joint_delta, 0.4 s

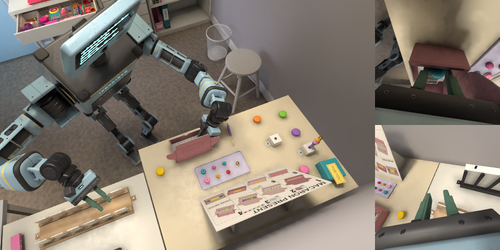R joints 137 84 -91 129 -116 65 51, 531 -380 960, 73 1 -68, 0 -100 -2, 28. L joints 95 20 -48 70 -99 97 98, 602 100 790, -15 -46 -87, 86 -50 12, 36. Torso joints 304. Base. Camera 879 -253 1752, -35 34 -87, 77 64 -6

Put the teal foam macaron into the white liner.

L492501498497497491493499 B500500500
